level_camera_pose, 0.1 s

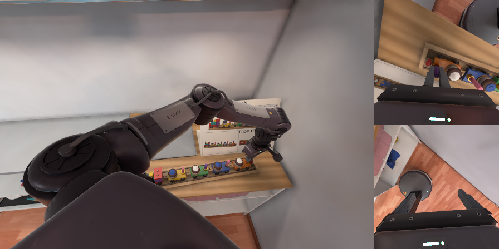R 406 451 -167, 0 100 0, 74 0 -67, 110. L 309 646 350, 0 100 0, -91 0 -42, 11. Base. Head 42 48. Camera 722, 0 74 67, 100 0 0
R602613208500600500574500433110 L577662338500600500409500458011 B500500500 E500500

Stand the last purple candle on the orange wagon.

L577662338500600500409500458024
